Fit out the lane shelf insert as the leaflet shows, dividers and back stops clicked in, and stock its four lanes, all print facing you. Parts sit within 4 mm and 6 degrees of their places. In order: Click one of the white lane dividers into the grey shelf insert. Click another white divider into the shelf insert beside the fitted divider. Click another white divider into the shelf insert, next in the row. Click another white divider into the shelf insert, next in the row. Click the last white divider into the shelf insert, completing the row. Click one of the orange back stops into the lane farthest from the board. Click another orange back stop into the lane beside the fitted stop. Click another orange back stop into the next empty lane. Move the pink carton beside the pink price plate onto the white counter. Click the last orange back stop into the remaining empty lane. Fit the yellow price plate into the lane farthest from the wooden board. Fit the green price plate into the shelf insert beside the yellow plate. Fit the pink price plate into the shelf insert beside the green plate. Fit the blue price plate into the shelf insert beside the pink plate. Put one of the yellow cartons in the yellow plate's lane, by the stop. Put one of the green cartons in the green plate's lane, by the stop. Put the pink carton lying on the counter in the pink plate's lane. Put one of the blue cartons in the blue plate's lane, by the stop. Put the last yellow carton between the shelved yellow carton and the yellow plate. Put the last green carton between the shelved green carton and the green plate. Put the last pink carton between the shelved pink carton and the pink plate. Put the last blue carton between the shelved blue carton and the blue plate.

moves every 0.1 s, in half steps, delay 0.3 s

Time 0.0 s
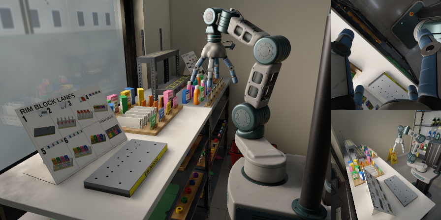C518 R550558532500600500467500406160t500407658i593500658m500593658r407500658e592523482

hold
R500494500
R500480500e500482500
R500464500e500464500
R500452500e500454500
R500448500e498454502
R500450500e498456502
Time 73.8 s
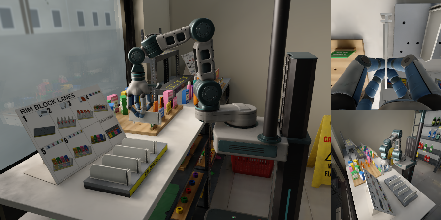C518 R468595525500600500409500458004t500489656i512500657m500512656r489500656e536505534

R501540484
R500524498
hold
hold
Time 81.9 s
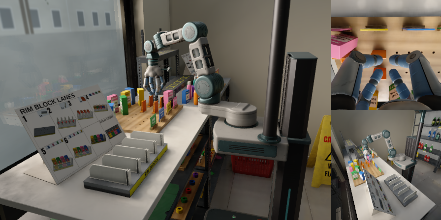C518 R480593620501600500409501458026t500478658i523500657m500523657r477500657e533509576

hold
hold
hold
hold
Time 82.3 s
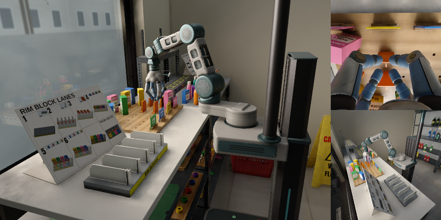C518 R481601624501600500409501458026t500478658i523500657m500523657r477500657e531510580

hold
R500500498
hold
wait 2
R498512500500502502500
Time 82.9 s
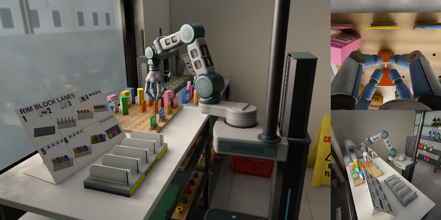C518 R481601624501600500409501458026t500478658i523500657m500523657r477500657e531510579

R498524500
R498534502500502500500
R498538502
R500536500500502500500
R500526500
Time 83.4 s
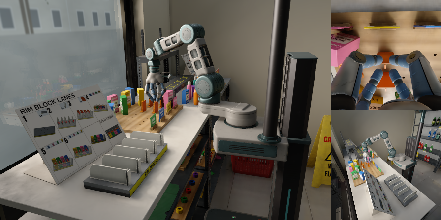C518 R481603624500600500409500459026t500478658i523500657m500523657r477500657e531511580

R500514500
hold
hold
hold
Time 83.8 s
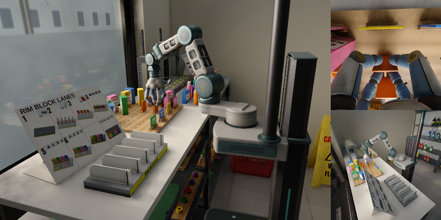C518 R480610624500600500408500460026t500478658i523500657m500523657r477500657e528512582

Rt500506499i496500500m500496500r504500500
hold
Rt500505500i496500500m500496500r504500500
Rt500504500i496500500m500495500r504500500
Rt500504500i496500500r504500500
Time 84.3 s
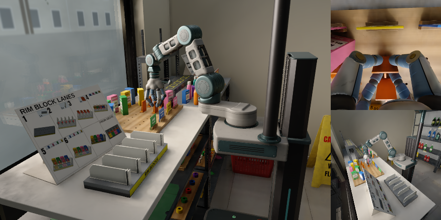C518 R480611624500600500408500460024t500479658i522500657m500522657r478500657e528512582

Rt500505500i496500500m500495500r504500500
Rt500504500i496500500m500495500r505500500
Rt500499500i495500500m500499500r499500500
Rt500502499i499500499m500498499r502500499
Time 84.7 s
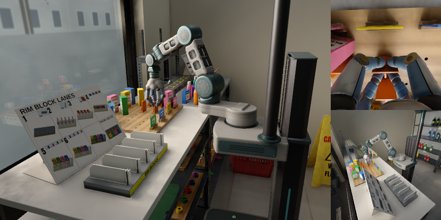C518 R480611624500600500408500460013t500485657i517500657m500517657r483500657e528512582

Rt500513493i484500491m500482490r518500490
Rt500523486i470500479m500468478r533500478
Rt500528480i462500469m500460467r541500468
Rt500526481m500461468r539500468
R500498500i464500471
